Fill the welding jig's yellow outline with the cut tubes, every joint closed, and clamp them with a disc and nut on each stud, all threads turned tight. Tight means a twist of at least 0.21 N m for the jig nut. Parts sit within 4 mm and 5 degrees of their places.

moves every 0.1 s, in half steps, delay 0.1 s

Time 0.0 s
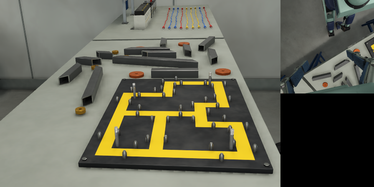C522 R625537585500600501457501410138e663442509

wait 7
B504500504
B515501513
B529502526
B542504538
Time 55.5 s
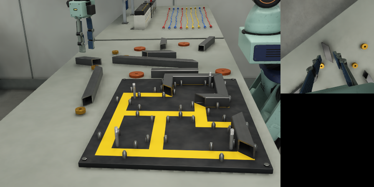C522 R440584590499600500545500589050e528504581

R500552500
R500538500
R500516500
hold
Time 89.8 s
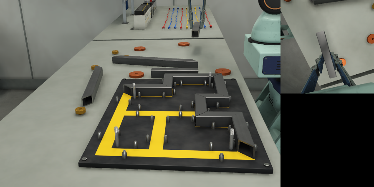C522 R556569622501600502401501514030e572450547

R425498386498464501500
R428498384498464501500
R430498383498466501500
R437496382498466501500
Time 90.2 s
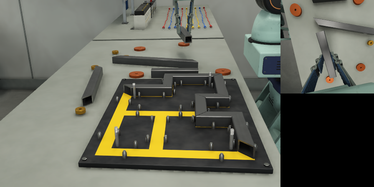C522 R539570596500600502401500487030e580446536

R439496378498464501500
R445496376497466499500
R446496375497466499500
R451498375498466501500
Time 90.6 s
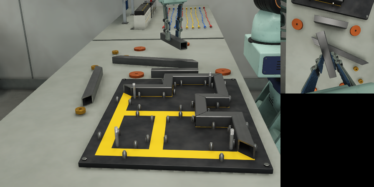C522 R526569569500600502408501461030e585445530

R454498373498466501500
R459496373498466501500
R462496369498464501500
R466498369498466501500e487508462
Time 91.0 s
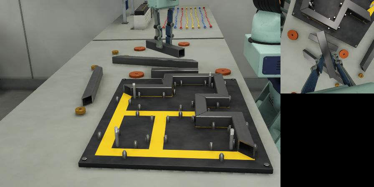C522 R516569540500600502422501438030e584445524

R470498369498466501500
R472498364497464499500
R476496367497466499500
R482496366498466501500
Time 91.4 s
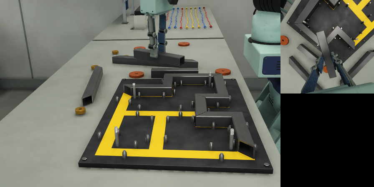C522 R510570511500600501441501419030e580448515

R486498364498464501500
R491498366498464501500
R493498365498464501500
R500500370498466501500
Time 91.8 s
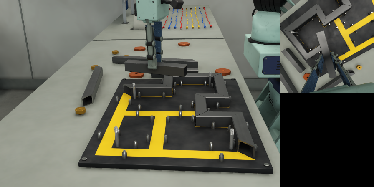C522 R507570481500600501465501406030e576452504

R502504378498468501500
R502516410498474501500
R502526445498484501500e488520468
R501518479e496510482
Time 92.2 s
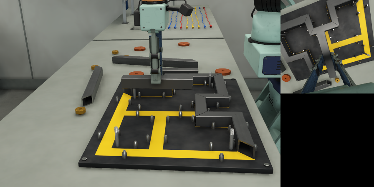C522 R507573457500600501486501401030e572458495

hold
R499496503498500501500
hold
R500500500
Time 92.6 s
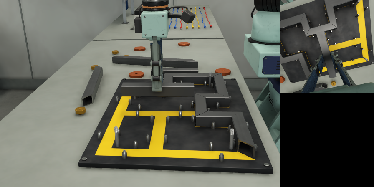C522 R507575456499600500488500401030e572458494

R501514502
R501526502
R498530501
R500526500
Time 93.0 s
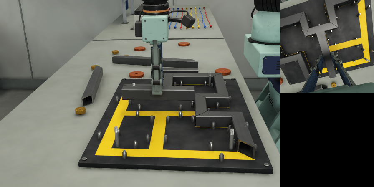C522 R507579456499600500488500401030e571459493

R504524500
R507522501
R504520500
R502518499
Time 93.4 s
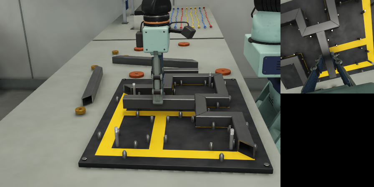C522 R508585456499600500488500401030e569461491

R500514500
R500508500
R500502500
hold
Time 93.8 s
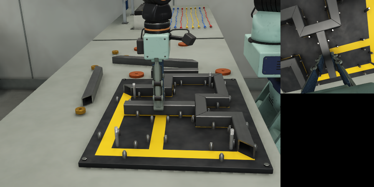C522 R508588456499600500488500401030e568462490

hold
R500500500500500500510
R500500500500500500508
hold
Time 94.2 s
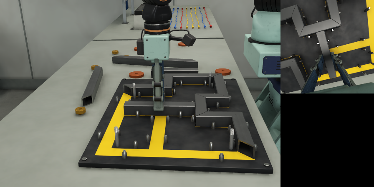C522 R508588456499600500488500401036e568462490

R501500502
R501496502
R500472500
R501448506
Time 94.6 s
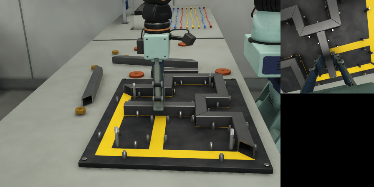C522 R508586456499600500488500401038e569461491

R511438539
R519446578
R522466607
R526490619499500498512
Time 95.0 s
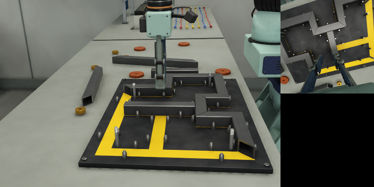C522 R511575471499600499488499401038e576452503

R527502625
R529502629502500499500
R528500627
R527500625
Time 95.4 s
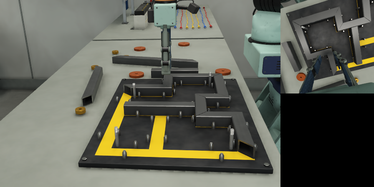C522 R517575499499600499488499401050e583446516

R527500625
R529500629
R526504623
R525510613
